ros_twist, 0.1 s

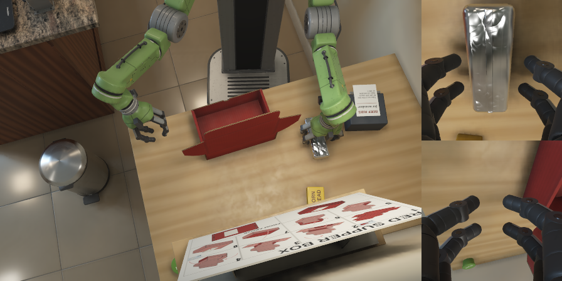R 532 -322 131, 21 34 -92, -36 90 25, 25, tips 18 -21 147, 18 20 146, -18 21 147, -18 -21 146. L 522 215 45, -1 0 -100, -13 99 0, 69, tips 19 44 147, 18 -42 147, -18 -42 147, -18 42 147. Base. Camera 903 -55 1253, -29 -8 -95, -1 100 -8

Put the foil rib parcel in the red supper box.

right_twist: {linear: {x: -0.003, y: 0.003, z: 0.003}, angular: {x: 0.00, y: 0.00, z: 0.00}}
right_gripper: {position: 0.025}
right_thumb: {thumb_x: 0.000, thumb_y: 0.000, thumb_z: 0.000}
right_index: {index_x: 0.000, index_y: 0.000, index_z: 0.000}
right_middle: {middle_x: 0.000, middle_y: 0.000, middle_z: 0.000}
right_ring: {ring_x: 0.000, ring_y: 0.000, ring_z: 0.000}
left_twist: {linear: {x: 0.007, y: -0.002, z: -0.080}, angular: {x: 0.00, y: 0.00, z: 0.00}}
left_gripper: {position: 0.072}
left_thumb: {thumb_x: 0.000, thumb_y: 0.000, thumb_z: 0.000}
left_index: {index_x: 0.000, index_y: 0.000, index_z: 0.000}
left_middle: {middle_x: 0.000, middle_y: 0.000, middle_z: 0.000}
left_ring: {ring_x: 0.000, ring_y: 0.000, ring_z: 0.000}
cmd_vel: {linear: {x: 0.000, y: 0.000}, angular: {z: 0.00}}
